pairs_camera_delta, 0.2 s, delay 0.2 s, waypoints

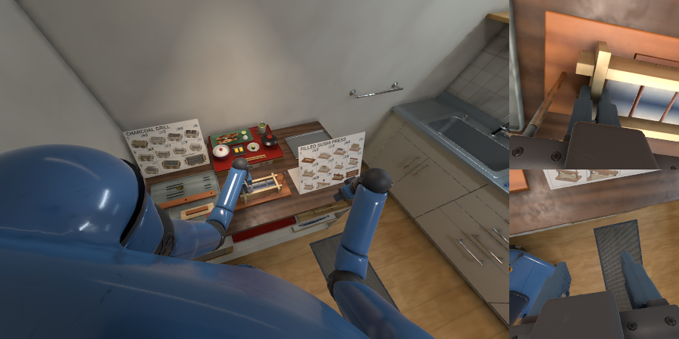R 376 106 706, 10 33 94, 95 -32 1, 64. L -64 113 947, -1 59 81, 96 -23 18, 11. Base. Head 24 54. Camera 1742, 0 -59 -81

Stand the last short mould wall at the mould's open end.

R: position x=+0 y=+0 z=+0 rotation rx=-0.1 ry=+0.0 rz=+0.0 | L: position x=+0 y=+0 z=+0 rotation rx=-0.4 ry=-0.1 rz=-0.1 grip=+16 | base forward=+0 left=+0 turn_left=+0.0 | head pan=-0.5 tilt=-0.2
